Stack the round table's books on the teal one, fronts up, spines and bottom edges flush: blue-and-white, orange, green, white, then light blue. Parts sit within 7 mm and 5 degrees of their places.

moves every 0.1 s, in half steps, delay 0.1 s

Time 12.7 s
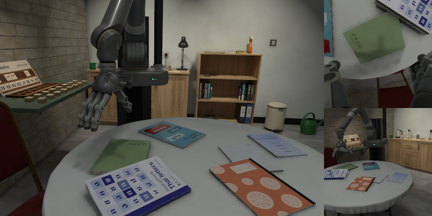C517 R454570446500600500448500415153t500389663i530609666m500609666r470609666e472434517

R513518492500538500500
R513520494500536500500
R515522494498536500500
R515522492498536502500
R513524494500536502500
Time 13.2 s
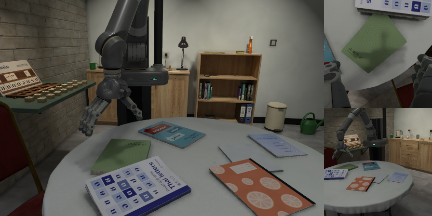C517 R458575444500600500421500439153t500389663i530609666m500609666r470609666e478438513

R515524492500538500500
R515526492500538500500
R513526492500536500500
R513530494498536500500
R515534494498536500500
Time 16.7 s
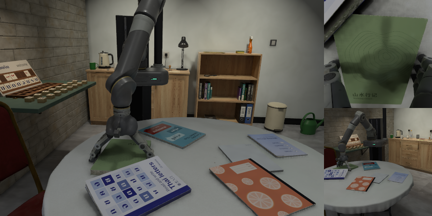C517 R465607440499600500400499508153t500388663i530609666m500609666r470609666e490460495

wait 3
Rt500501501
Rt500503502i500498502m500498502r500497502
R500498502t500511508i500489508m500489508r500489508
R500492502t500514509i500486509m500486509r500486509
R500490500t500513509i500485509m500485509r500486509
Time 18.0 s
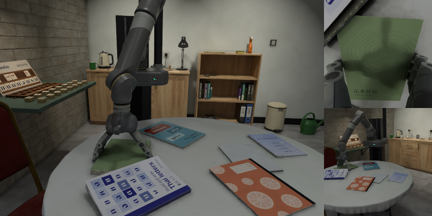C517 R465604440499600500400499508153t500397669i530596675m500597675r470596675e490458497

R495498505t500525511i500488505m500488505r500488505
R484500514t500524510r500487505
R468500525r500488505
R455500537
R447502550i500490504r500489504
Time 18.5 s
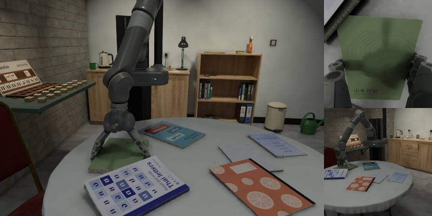C517 R461604443500600500400500508153t500399671i530595675m500595675r470595675e488456497

R441502561
R440502571
R441502575500502502500
R447502576502506502500
R451502579502508502500
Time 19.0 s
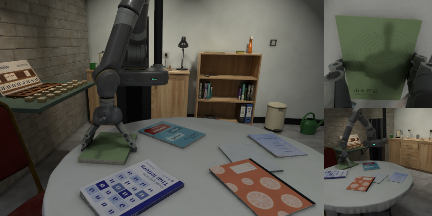C517 R447604460500600499400500509153t500399671i530595675m500595675r470595675e476449500

R455502580502514502500
R456502582502520500500
R462502583502522500500
R466502584502526502500
R473502579500526502500
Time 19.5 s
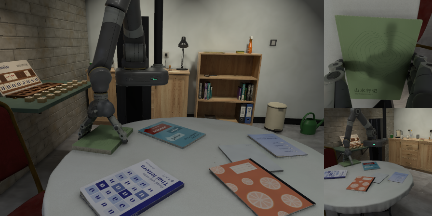C517 R436604482500600500403500525153t500399671i530595675m500595675r470595675e463443505

R480502570500520502500
R487502557502512500500
R491502541502506500500
R495502528
hold
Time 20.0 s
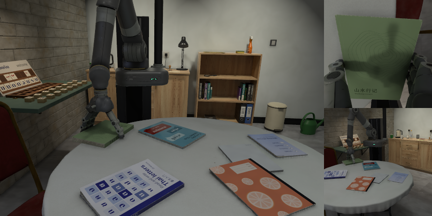C517 R432603497500600500408500538153t500399671i530595675m500595675r470595675e451438511

hold
hold
R500500500500500500500
hold
hold
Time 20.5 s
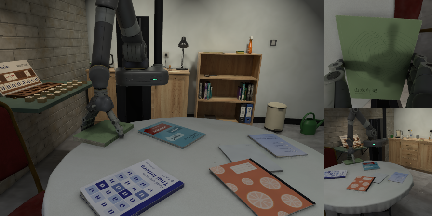C517 R432603498500600500408500538153t500399671i530595675m500595675r470595675e450438511

hold
R500500500500500500500
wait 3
Rt500522508i500491503m500491503r500490504
Rt500509505i500496502m500496502r500496502
Rt500499500i500501500m500501500r500501500
Rt500498499i500502499m500502499r500502499
Rt500497498i500503498m500503498r500503498
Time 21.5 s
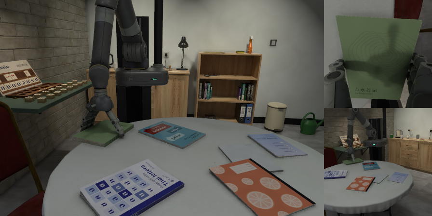C517 R431603498500600500408500538153t500398671i530596675m500596675r470596675e449438512

Rt500497497i500504497m500504497r500504497
Rt500491492i500511492m500511492r500510492
Rt500491492i500511491m500511491r500511492
Rt500492494i500509493m500509493
Rt500496497
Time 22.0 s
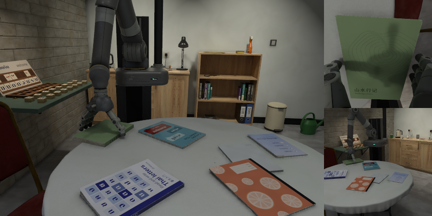C517 R432603498500600500408500538153t500390664i530606667m500606667r470606667e449438512

hold
R500498500r500502499
R500496500502500502500
R498482498i500501500m500501500
R497462491
R498434489e557462548
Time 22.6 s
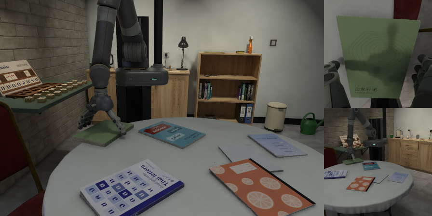C517 R431602498499600501408499538153t500388662i530609665m500610665r470610665e454437512

R502412488e549448575
R515420470500504500500e546460566
R531442444502508500500e551482535
R544462420502510500500e552502502
R543476410502510500500e549514484
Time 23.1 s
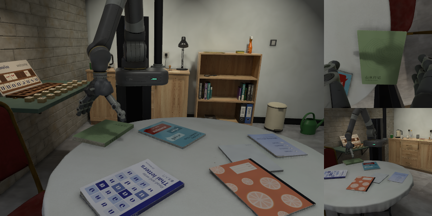C517 R434582490499600500409499541153t500388662i530610665m500610665r470610665e467427526

R542484407500510500500e543522473
R542490406500510500500
R542492406500510500500
R542494406498510500500
R542494406498510500500
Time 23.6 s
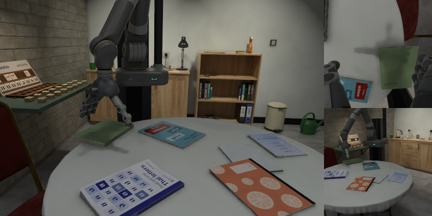C517 R446578465499600501414498550153t500388662i530610665m500610665r470610665e480433519

R542494406498510498500
R542496406498510498500
R542498407498512500500
R542500406498512500500
R542502406498510500500
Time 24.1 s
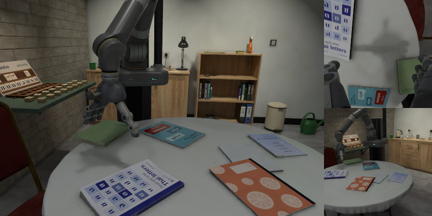C517 R457576438499600501420498559153t500388662i530610665m500610665r470610665e488445508

R540506407498510500500
R540510407498510500500
R542516407498510500500
R540522407498510498500
R539534411498510498500
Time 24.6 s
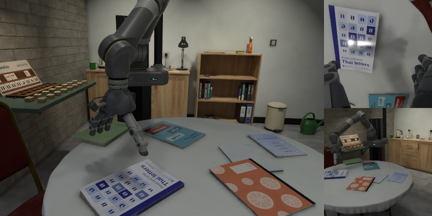C517 R469579412499600502426498567153t500388662i530610665m500610665r470610665e493462495

R534546416498510500500
R527554432496508499500
R518558452496506499500
R508552473
R502542488
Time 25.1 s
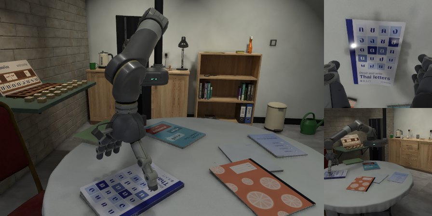C517 R477591393499600502432498573153t500388662i530610665m500610665r470610665e491487483

R501526496
R500508498
hold
hold
R500514500t500499500i500497502m500497502r500498502
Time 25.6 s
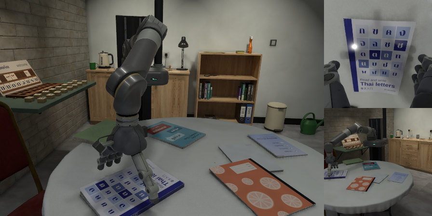C517 R478597391499600501432499573153t500388662i530610665m500610665r470610665e490492481

R502530500t500508506i500489508m500489508r500489508
R500534500t500510508i500487509m500487509r500487509
R500526498t500512509i500488509m500487509r500487509
R500518500t500511508i500495504m500494504r500495504
R500512500t500505504i500498501m500499501r500499501
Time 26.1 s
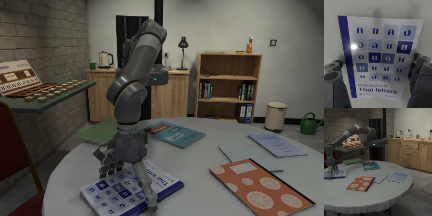C517 R478603391499600501432499573153t500395668i530599673m500599673r470599673e490496480

Rt500503501i500496501m500498501r500497501
R500504502500498500500t500506503i500493503m500494503r500494503
R490504511502494500500t500510505i500491504m500491504r500491504
R478504521502490500500t500512506i500491504m500491504r500491504
R460504532500486500500t500515507
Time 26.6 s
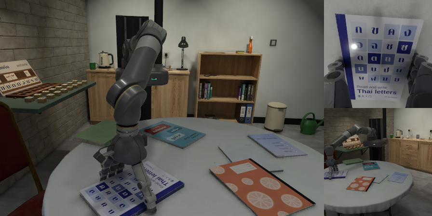C517 R478605391499600501431499572153t500397670i530596675m500596675r470596675e490495480

R444506544500482500500t500515507m500495502r500496502
R430506553500478500500m500496502
R422506558500476500500
R415506559500478500500
R413506559502482500500
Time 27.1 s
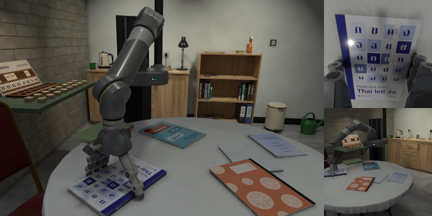C517 R464604402499600500420499560153t500397670i530595675m500595675r470595676e486482483

R410506556502484500500
R410506552502484500500
R409506550502482500500
R407506548500480500500
R405506545500478500500
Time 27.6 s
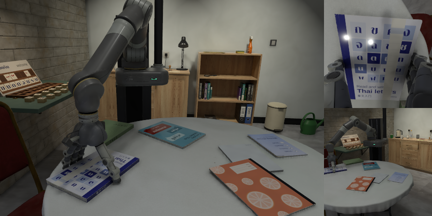C517 R441604416499600500411499546153t500397670i530595675m500595676r470595676e475472485

R406506541502476500500
R416506533502478500500
R429506527500480500500
R444504519500484500500
R459504516502488502500
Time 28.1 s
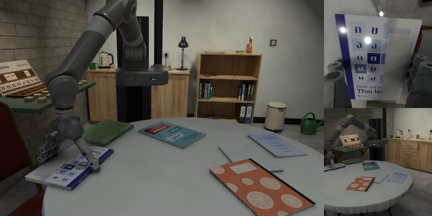C517 R419605426500600500404500527153t500397670i530595675m500596676r470595676e459468486

R474504510502492502500t500515508
hold
hold
Rt500516507r500497501
Rt500512505i500496502m500497501
Rt500504502i500498501m500499501r500499501
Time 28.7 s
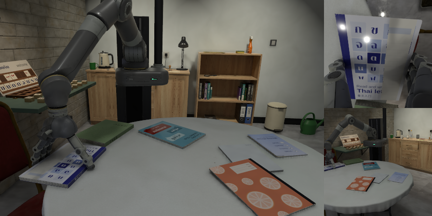C517 R414604427500600500402500521153t500397670i530595675m500595676r470595676e455467486

R495502503t500499500i500501500m500501500r500501500
R495498503t500498499i500502499m500502499r500502499
R495494503t500497498i500503498m500503498r500503498
R498480502500500500500t500497498i500505497m500505497r500505497
R500468502t500497498i500505497m500506496r500506496
R505462507t500500499
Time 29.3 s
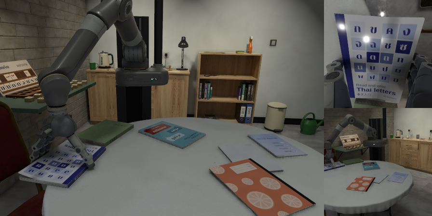C517 R414603428499600500402499521153t500393668i530598674m500599674r470599674e456466487

R508464511t500502501i500502498m500502498
R507478507500500498500r500501499
Rt500502501i500501499
hold
hold
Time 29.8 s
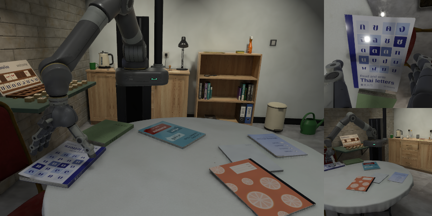C517 R415596430500600500402500521153t500394668i530602671m500602671r470603671e457461490

R494492501499500496500t500505503i500497502m500495503r500495503
R485486504497500491500t500511507i500488507m500487507r500487507
R481484505498500489500r500487507
R483486505498500488500t500511506i500489506m500489505r500488505
R483486505498500488500t500511503i500490502m500491502r500490502
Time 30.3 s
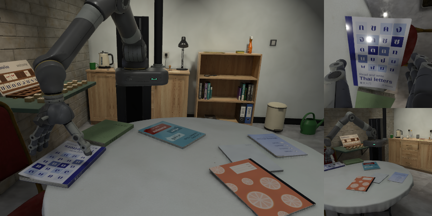C517 R412593430505600499402505521153t500402673i530594676m500593676r470593676e452459491

R481486505498500488500t500509502i500488501m500486501r500487501
R481486505498500488500t500506500i500488500m500488500r500488500
R481488505496500485500i500489500m500489500r500489500
R481490507496500485500t500509500i500489500m500489500r500489500
R480492509496500485500t500510500i500489500m500489500r500489500
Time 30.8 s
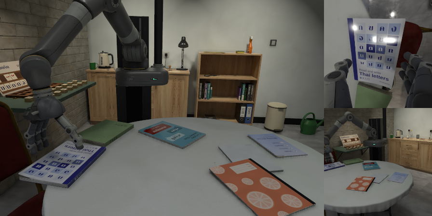C517 R408590431517598496404518520139t500414676i530577678m500576678r470575678e442458494

R481494507497500483500t500510500i500489500m500489500r500489500
R481494505497500483500t500509500i500489500m500489500r500489500
R481494505497500483500t500509500i500489500m500489500r500489500
R481494507497502483500t500510500i500488500m500489500r500489500
R481498507497502483500t500510499i500488500m500489500r500489500
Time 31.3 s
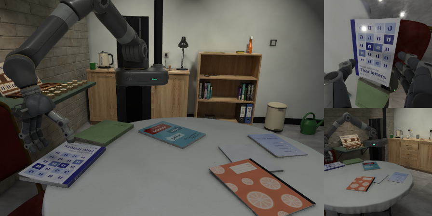C517 R403588433532595493407533520110t500427677i530561678m500559678r470559678e431460497

R479502507497500483500t500511499i500488500m500489500r500489500
R481506505497500483500t500511500i500488500m500488500r500488500
R483508505497500483500t500511500i500488500m500489500r500489500
R485510506497500483500t500511500i500495500m500495500r500495500
R485514506497500483500t500511500i500495500m500495500r500496500
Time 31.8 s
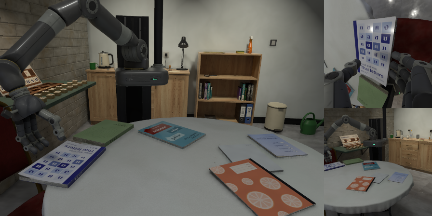C517 R398588435546588490414547519079t500441676i530543678m500543678r470543678e419466498

R485518504497500483500t500511500
R486518502497500483500t500512500
R487520504497500483500t500503499i500497499m500497499r500497499
R489520504495500483500t500512498i500492499m500493499r500492499
R489522502495500483500t500501500i500499500m500499500r500499500
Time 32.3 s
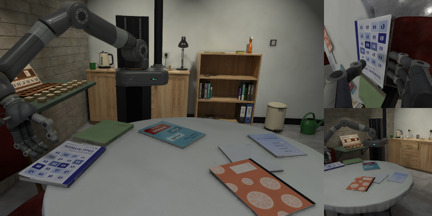C517 R394593436559579488422561517060t500455676i530539678m500538678r470539678e408477500

R489522502497502483500t500511498i500496499m500496499r500496499
R491524503497502483500t500500501i500504500m500504500r500504500
R491524503496500485500r500503500
R492522501496500485500i500504501
R494520501498500486500
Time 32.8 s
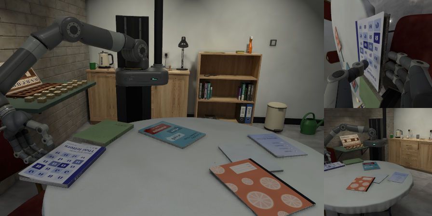C517 R392599436571569485433573514053t500461676i530537677m500537678r470537678e399491501

R491522503498500488500
R494520501496500487500
R496518501496502487500
R496514501498502489500
R498510502498500489500
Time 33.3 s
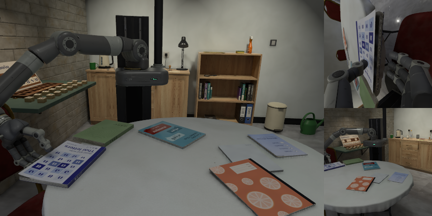C517 R390604437579559483443581512056t500459676i530539678m500538678r470538678e394505504

R500506500498500489500
hold
hold
hold
hold
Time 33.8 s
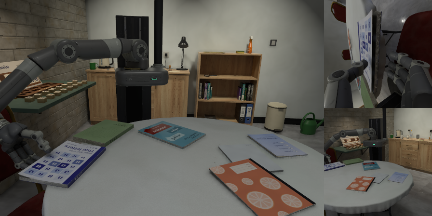C517 R390605437583553482448585511056t500459676i530539678m500538678r470538678e392512505

R517500497t500505500i500496500m500496500r500496500
R535500494i500495500r500495500
R540502492t500505500i500495500m500496500
R534502493t500506500i500495500m500496500r500496500
R525506496t500506500i500495500m500496501r500496501
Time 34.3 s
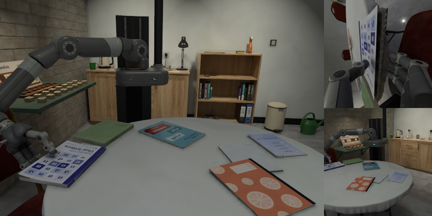C517 R396605435583553482448585512049t500463676i530535678m500535678r470534678e394508503

R517506497t500506500i500495500m500496501r500496501
R508504499t500506500i500495500m500495500r500495500
Rt500506500i500495500m500494500r500494500
Rt500506500i500495500m500494500r500494500
R500500500t500506500i500495500m500495500r500494500
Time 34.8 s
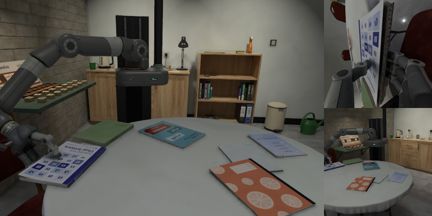C517 R400607435583553482448585512035t500471676i530528678m500529678r470528678e395506502

Rt500506500i500495500m500494500r500494500
Rt500506500i500495500m500494500r500494500
Rt500500499i500495500m500494500r500494500
Ri500495500m500494500r500494500
Ri500495500m500494500r500494500
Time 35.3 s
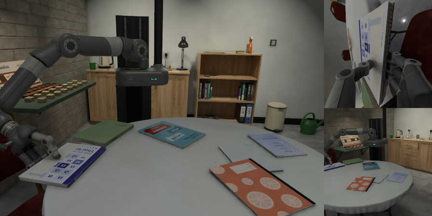C517 R400606435583553482448585511021t500476677i530521678m500521678r470520679e395506502

Ri500495500m500494500r500494500
Ri500495500m500494500r500494500
Rt500500501i500495500m500494500r500494500
Rt500499500i500495499m500494499r500499499
R500496500i500494500m500499499
R502486498t500506498i500497499m500496498r500495498
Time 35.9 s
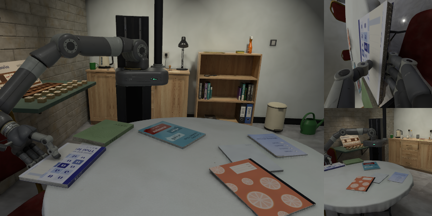C517 R400607435583553482448585512015t500474676i530513678m500512679r470512679e395507502

R504474499t500518494i500492497m500490496r500488496
R508456499t500528488i500487493m500484493r500482493
R511436498t500529486i500485492m500483492r500482492
R511414498i500485493m500483493r500482493
R510398500r500484493
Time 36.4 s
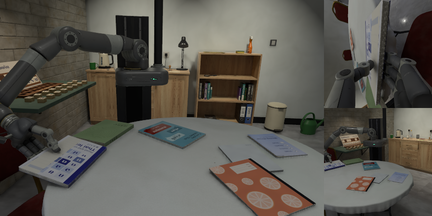C517 R401598434583553482448585511008t500478675i530510677m500509677r470509677e396498502

R515394505500496498500t500528486i500488495m500486494r500485494
R526400512500492498500r500486494
R552426529499484496500
R576454545499476494500
R589476551501472494500
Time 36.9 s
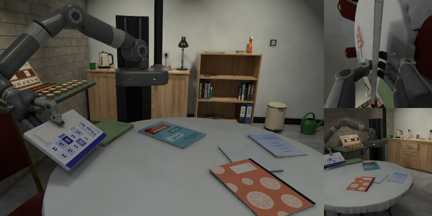C517 R408573437583554486447584508007t500478675i530509676m500508677r470507677e402475506

R591486553501470494500
R592492556501470492500
R593496554501470492500
R593498554501470494500
R595500554501470494500
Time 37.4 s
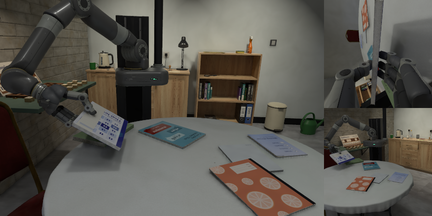C517 R433569452586550509450587495007t500478675i530509676m500508677r470507677e411464505

R592502556501470494500
R593504554501470494500
R595504554503470494500
R595506554503470494500e533496485
R593508554503470494500t500529486m500487496r500487495
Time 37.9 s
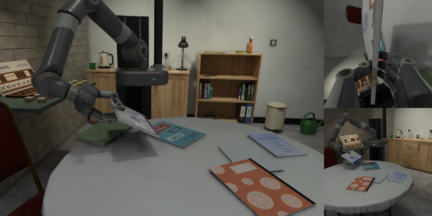C517 R459570468582547533456588482007t500478675i530509676m500508677r470507677e421459502

R590508555503472496500
R593510554503472496500
R593510554503472494500
R591516553503472494500
R589518551503474496500
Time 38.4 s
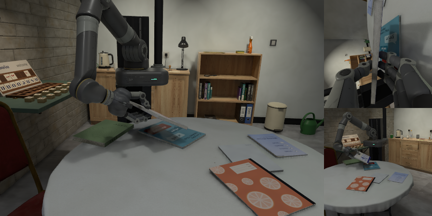C517 R485573483571544555465590473007t500478675i530509676m500508677r470508677e433459497

R580522545505476497500
R563524537503480496500
R541526525502488498500
R522524514502494498500
R509514506
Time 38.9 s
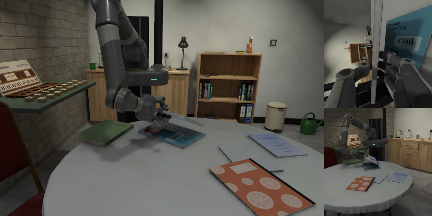C517 R504580494559541569473591469007t500478675i530509676m500508677r470508677e445464490

R502504500t500530485i500489496m500487494
hold
hold
R498512500t500516493i500494498m500493497r500493497
R496522499498500500500t500499500i500499500m500499500r500499500
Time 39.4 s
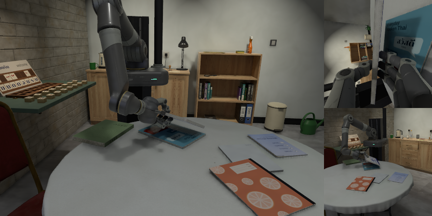C517 R505582495559541570473591469007t500478675i530509676m500508677r470508677e446466488

R493520495491500507500t500498500i500501500m500501500r500501500
R491514490484500514500t500498500i500502500m500502500r500503500
R493510493479500517500t500497500i500504500m500503500r500503500
R495510493479500519500t500492500i500512500m500512500r500512500
R495514493479500519500t500486500i500521500m500516499r500523499
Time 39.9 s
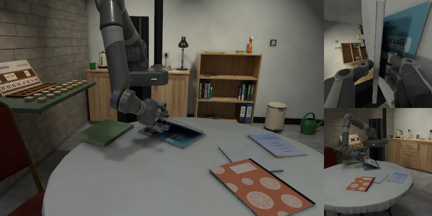C517 R504588493555553565466585459014t500475675i530512677m500512678r470512678e449463490

R495518495477500518500t500489500i500521499m500519498r500524498
R495520495477500518500t500495500i500519499m500521498r500520498
R495520495479500519500t500501500i500513499m500515498r500507500
R495518493479500519500t500502500i500508500r500498501
R491514490479500517500i500502500r500494501
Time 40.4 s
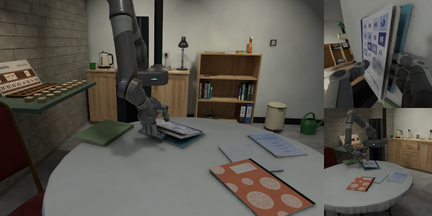C517 R502594492543574552452568444052t500464676i530539677m500539677r470539677e457453496

R481506479486500512500i500496501m500496501r500492500
R471502467i500493501m500492502r500493500
R480500474i500492501m500491502r500494500
R493500493r500498500
Rr500501500
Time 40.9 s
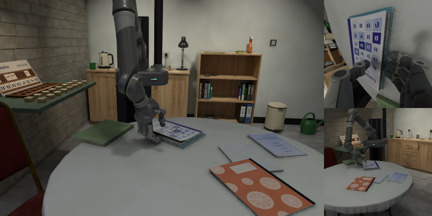C517 R497596486537582544447558438047t500465676i530536678m500536678r470531678e460450498

hold
R500500500
R507498505
R514498510
R514500512
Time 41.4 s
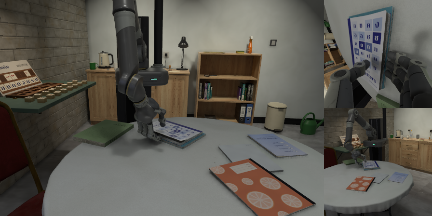C517 R498596487537582544447557438044t500465676i530533678m500533678r470532678e460450498

R512500512
R509498510
R507498507i500499500
R503500505m500499500
hold
